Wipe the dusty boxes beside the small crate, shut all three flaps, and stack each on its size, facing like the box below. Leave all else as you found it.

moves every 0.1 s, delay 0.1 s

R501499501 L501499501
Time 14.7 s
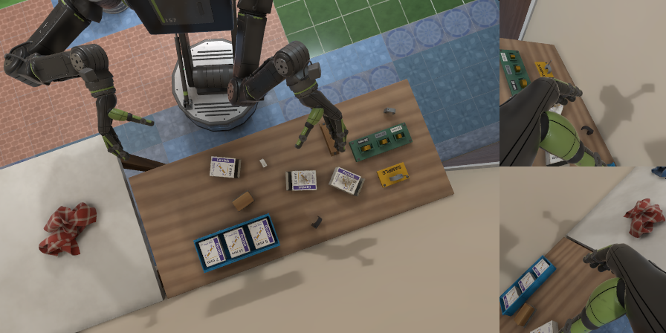C586 R423691281571550450437513423096t515488623i521606624m504606625r487607622l472604602e339699338 L546677275488534407402479505096t515512623i521394624m504394625r487393622l472396602e496726327

R501497501 L501497501
R501491501e500492500 L501491501e500492500
R501483501e500483501 L501483501e499484501
R500476501e500477500 L501477501e500478500
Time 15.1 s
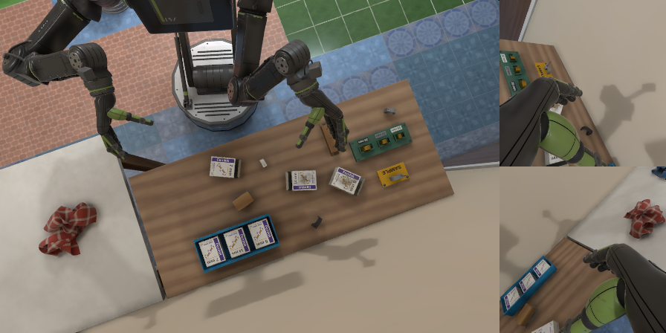C586 R423687281571550450437513423096t515488623i521606624m504606625r487607622l472604602e340696338 L546673275488534407402479505096t515512623i521394624m504394625r487393622l472396602e496722327

R500472502e501477498 L500473502e501475497
R501474501e501478498 L500475502e501477498
R501477501e501479499 L501477501e500478500
R501478501e500479500 L501479501e500479501
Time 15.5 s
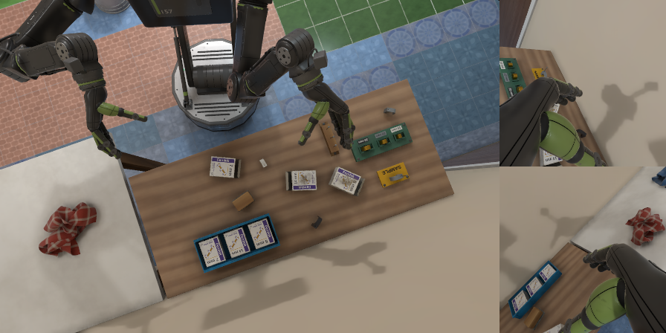C586 R423678281571550450437513423096t515488623i521606624m504606625r487607622l472604602e340688338 L546664275488534407402479504096t515512623i521394624m504394625r487393622l472396602e497714326

R501479501e500479501 L501479501e499480501
R501478501e500478500 L501478501e500479500
R500479502e500480500 L501479501e500480500
R500482502e499482502 L501482502e499483502
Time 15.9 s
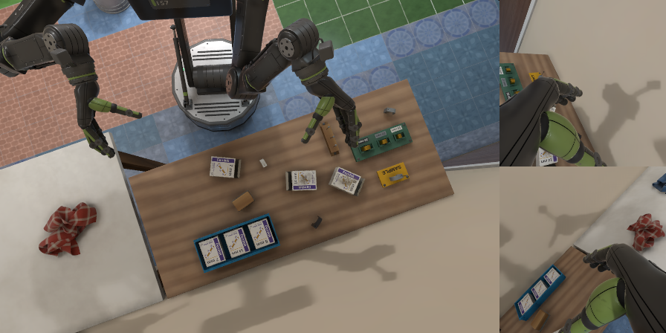C586 R423667281571550450437513423096t515488623i521606624m504606625r487607622l472604602e340676338 L546654275488534407402479505096t515512623i521394624m504394625r487393622l472396602e497702326

R501490501e499488503 L500490502e498490504
hold
L501500501
hold
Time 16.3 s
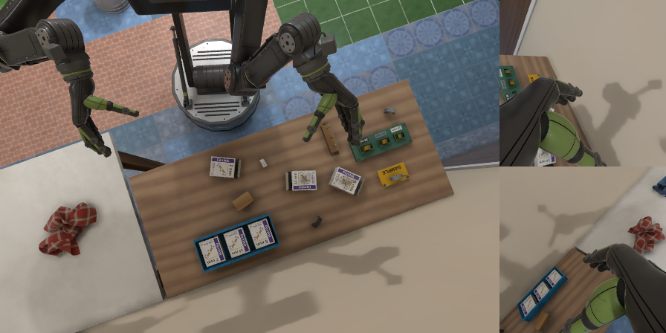C586 R423665281571550450437513423096t515488623i521606624m504606625r487607622l472604602e339673338 L546652275488534407402479505096t515512623i521394624m504394625r487393622l472396602e496700327

hold
hold
B502498495
B508492482
B516484464
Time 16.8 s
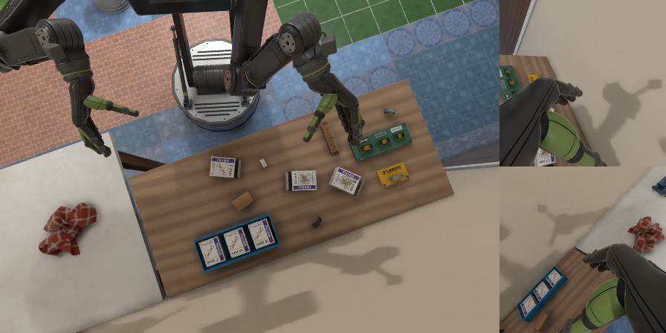C586 R422665281570550449436513424096t515488623i521606624m504606625r487607622l472604602e337673339 L545651274487534407403478506096t515512623i521394624m504394625r487393622l472396602e493700325

B523477449
B528472439
B529470435
B527471437
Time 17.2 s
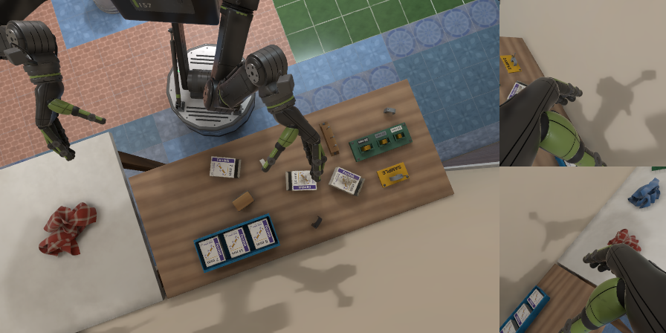C586 R392665277561550439425513435096t515488623i521606624m504606625r487607622l472604602e317673349 L513652250472534410405479521096t515512623i521394624m504394625r487393622l472396602e468700308

B524475444
B519481457
B511489474
hold
